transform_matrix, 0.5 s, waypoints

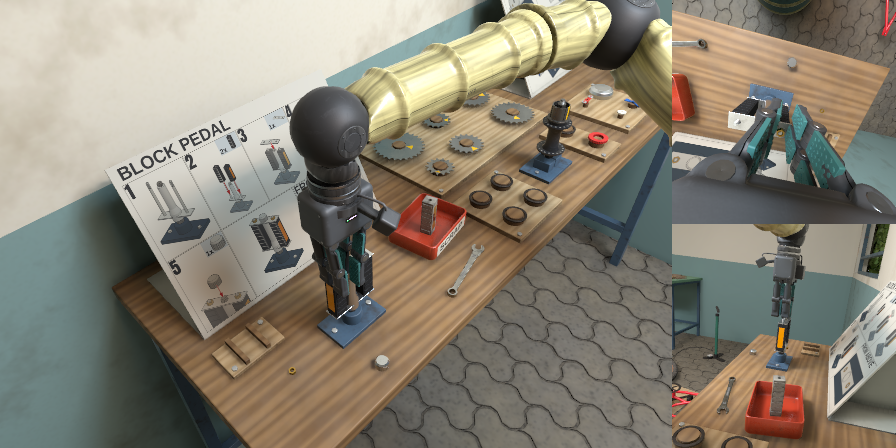R 724 -146 150, 0 0 -100, 47 88 0, 16. Camera 525 294 667, 31 -68 -66, -93 -37 -6
matrix: -0.884 0.468 -0.004 0.724 0.468 0.884 0.000 -0.146 0.004 -0.002 -1.000 0.150; gripper: 0.016

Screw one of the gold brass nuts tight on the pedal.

matrix: -0.141 0.990 -0.005 0.738 0.990 0.141 0.000 -0.137 0.000 -0.005 -1.000 0.149; gripper: 0.007
